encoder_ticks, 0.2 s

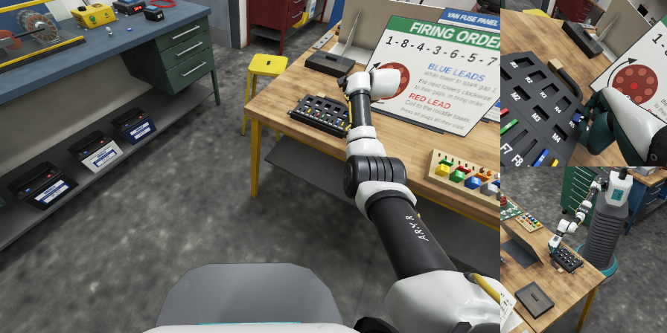R joints 62 14 43 0 -64 12, 713 -405 34, 3 -1 -100, 93 -36 3, 2, tips 18 33 107, 19 57 109, 6 44 67, -10 42 60, -22 41 54. Torso joints 301. Base. Camera 103 -5 530, 59 -1 -81, -1 -100 0
2756,2205,2542,2045,1318,2186,2,18,33,107,19,57,109,6,44,67,-10,42,60,-22,41,54,301,0,0,2048

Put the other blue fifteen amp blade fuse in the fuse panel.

2754,2205,2547,2046,1315,2186,0,18,35,106,19,54,107,6,43,67,-10,42,60,-22,41,55,301,0,0,2048
